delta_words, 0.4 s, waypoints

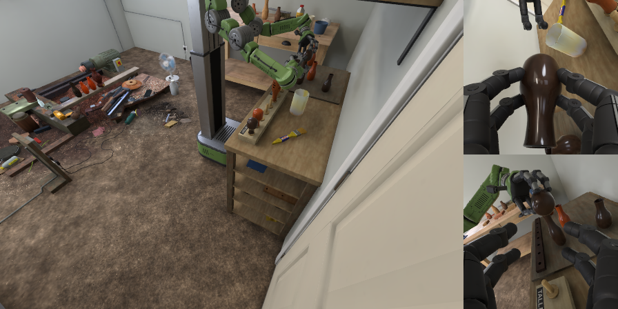R 375 464 1077, 46 12 88, 75 47 -46, 55, tips 19 -36 147, 18 36 147, -18 36 147, -18 -35 146. L 465 458 1218, 1 41 -91, -42 83 37, 35, tips 19 25 145, 18 -26 146, -18 -24 145, -18 25 146. Base. Camera 1514, 1 75 66, 100 -1 0

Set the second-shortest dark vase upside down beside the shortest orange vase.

R right 23 up 5 away 33 tipaway 7 cw 2 tipright 2 close 1t500500500i500500499m500500499r500500500 L left 32 near 40 tipnear 9 cw 3 tipleft 2 close 15t499479492i500533486m500531487r500465484 B500500500
